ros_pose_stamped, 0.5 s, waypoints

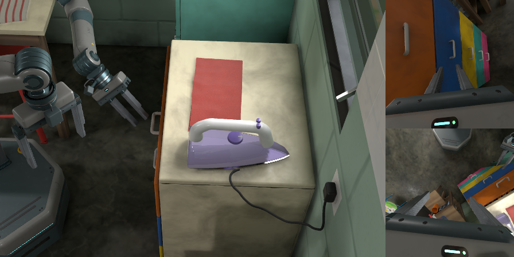R 701 60 1174, 0 0 -100, 0 100 0, 128. L 515 438 810, 70 23 -67, -46 -57 -68, 40. Camera 1484 -237 2200, -46 44 -78, 68 73 1
right_pose: {position: {x: 0.7009, y: 0.0598, z: 1.1737}, orientation: {x: 0.000, y: -1.000, z: 0.001, w: 0.001}}
right_gripper: {position: 0.1280}
left_pose: {position: {x: 0.5149, y: 0.4382, z: 0.8102}, orientation: {x: -0.835, y: 0.373, z: -0.298, w: 0.272}}
left_gripper: {position: 0.0397}

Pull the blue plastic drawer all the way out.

right_pose: {position: {x: 0.7007, y: 0.0601, z: 1.1738}, orientation: {x: 0.000, y: -1.000, z: 0.001, w: 0.000}}
left_pose: {position: {x: 0.5818, y: 0.3971, z: 0.7493}, orientation: {x: -0.782, y: 0.423, z: -0.340, w: 0.306}}
left_gripper: {position: 0.0357}
